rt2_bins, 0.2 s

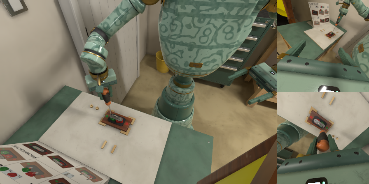R 346 -392 228, -1 0 -100, 53 -85 -1, 33. L 302 144 306, 34 -86 -39, -92 -38 5, 110. Base. Camera 725 -185 709, -65 -11 -75, -15 99 -1

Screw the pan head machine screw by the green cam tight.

0 128 129 128 127 127 42 200 128 128 128 128 128 128 0 128 128 128
